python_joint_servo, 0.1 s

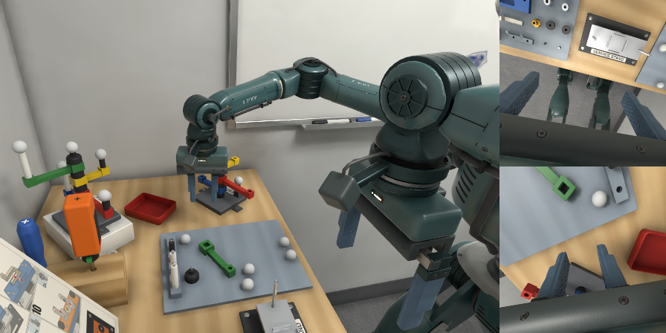R joints 104 53 -112 77 -79 82 -55, 530 -372 103, 0 0 -100, 97 -23 0, 38. L joints 117 27 -92 98 -65 97 -108, 414 78 271, 0 0 -100, 0 -100 0, 110. Torso joints 332. Base. Camera 645 306 555, -28 -84 -47, -96 29 5
right.servo_j([1.822, 0.924, -1.954, 1.348, -1.380, 1.430, -0.954])
right.gripper.move(0.038)
left.servo_j([2.043, 0.478, -1.607, 1.712, -1.129, 1.689, -1.889])
left.gripper.move(0.110)
torso.move(0.332)
base.move(0.000, 0.000, 0.000)

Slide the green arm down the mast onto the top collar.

right.servo_j([1.769, 0.871, -1.928, 1.380, -1.401, 1.388, -1.196])
